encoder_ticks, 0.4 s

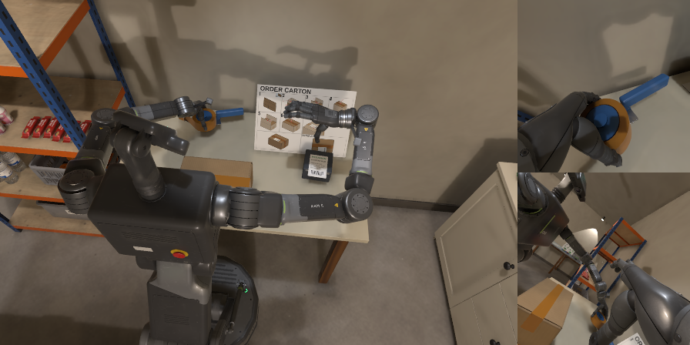R joints 37 69 -17 78 -28 97 105, 378 -361 1173, 0 71 -71, 0 71 71, 96, tips 15 -36 106, 21 130 107, 4 130 108, -13 131 104, -31 125 83. L joints 76 17 -99 63 -132 47 -94, 647 58 898, 6 -25 -97, -97 -24 0, 96, tips 14 9 124, 21 -114 120, 3 -109 125, -13 -105 122, -28 -105 101. Torso joints 373. Base. Camera -421 -311 2047, 57 6 -82, 11 -99 0
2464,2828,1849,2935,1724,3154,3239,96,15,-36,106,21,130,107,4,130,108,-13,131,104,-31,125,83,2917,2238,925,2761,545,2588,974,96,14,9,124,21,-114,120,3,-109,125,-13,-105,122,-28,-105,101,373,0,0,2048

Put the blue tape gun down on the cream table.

2464,2828,1849,2934,1724,3155,3239,96,16,-36,106,22,130,107,4,130,107,-13,131,104,-31,125,83,2870,2211,914,2693,518,2535,980,90,13,-32,126,18,-94,126,5,-84,126,-10,-94,124,-28,-105,101,373,0,0,2048
